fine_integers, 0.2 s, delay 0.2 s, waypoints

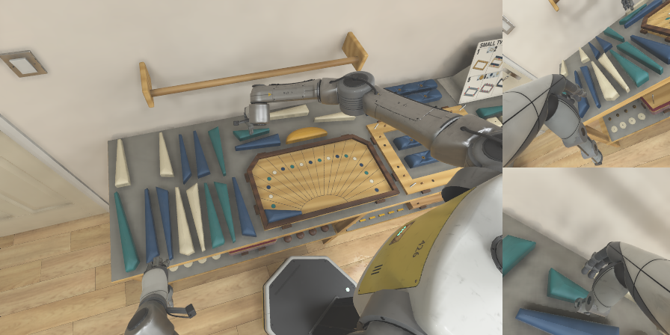R 769 -241 889, -1 1 -100, 79 -62 -1, 49, tips 13 18 134, 25 83 136, 7 84 135, -11 84 132. L 481 399 973, 0 0 -100, -91 42 0, 104, tips 9 10 133, 25 -112 135, 6 -113 135, -11 -113 131. Base. Camera 279 302 1839, 31 -37 -88, -71 -70 4
76851,-24122,88895,-28169,-13702,44,4857,1334,1848,13374,2477,8292,13586,668,8358,13546,-1115,8403,13181,48108,39906,97331,-16863,26502,-58,10370,876,995,13308,2488,-11243,13486,649,-11259,13531,-1136,-11320,13131,0,0,0

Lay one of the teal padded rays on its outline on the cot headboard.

76801,-24143,88289,-28166,-13697,43,4730,1395,1915,13352,2478,8092,13486,665,8375,13546,-1115,8203,13180,48074,39818,97376,-16862,26501,-55,10370,877,987,13310,2492,-11248,13484,651,-11253,13532,-1136,-11318,13131,3,16,5
